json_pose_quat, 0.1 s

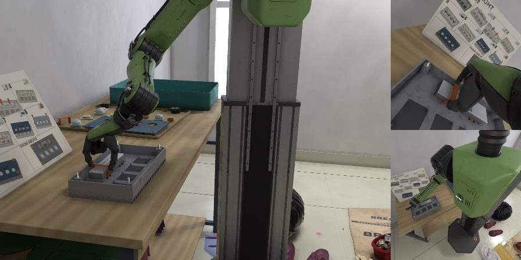R 249 -491 54, -8 -7 -99, -23 -97 8, 27, tips 15 18 124, 15 75 125, 6 45 63, -10 43 56. Base. Camera 1293 -265 461, -96 3 -28, 2 100 2
{"arm": {"position": [0.249, -0.491, 0.054], "rotation": [0.037, 0.992, -0.119, -0.034], "gripper": 0.027, "thumb": [0.015, 0.018, 0.124], "index": [0.015, 0.075, 0.125], "middle": [0.006, 0.045, 0.063], "ring": [-0.010, 0.043, 0.056]}, "base": [0.000, 0.000, 0.000]}

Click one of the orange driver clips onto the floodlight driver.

{"arm": {"position": [0.248, -0.491, 0.052], "gripper": 0.012, "thumb": [0.016, 0.034, 0.121], "index": [0.016, 0.059, 0.123]}, "base": [0.000, 0.000, 0.001]}
